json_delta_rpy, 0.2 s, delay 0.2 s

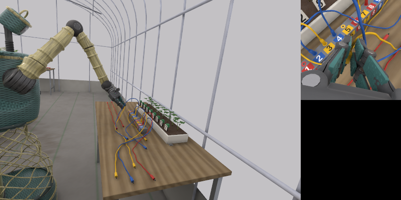R 714 -387 129, 31 -69 -66, -94 -10 -34, 10. Base. Camera -38 -1442 498, 70 68 -23, 71 -69 10

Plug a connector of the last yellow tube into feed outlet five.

{"arm": {"position": {"x": 7.3, "y": -17.9, "z": 0.9}, "rotation": {"roll": -7.0, "pitch": -0.5, "yaw": 5.2}, "grip": 0.00}}
